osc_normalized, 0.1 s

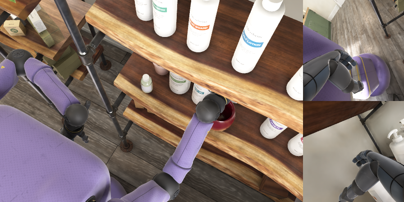R 766 -357 919, 87 44 -22, 46 -89 4, 83, tips 16 -11 104, 26 91 107, 7 91 107. L 308 21 742, -10 -38 -92, 48 -83 29, 46, tips 17 -9 106, 26 -71 107, 7 -71 107. Camera 215 -397 1879, 29 21 -93, 50 -87 -4

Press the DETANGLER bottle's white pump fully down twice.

[-0.019, -0.015, 0.045, 0.000, 0.000, 0.000, -1.00, 0.000, 0.000, 0.000, 0.000, 0.000, 0.000, 0.000, 0.000, 0.000, 0.001, -0.003, 0.000, 0.000, 0.000, 0.000, -0.12, 0.000, 0.000, 0.000, 0.000, 0.000, 0.000, 0.000, 0.000, 0.000]
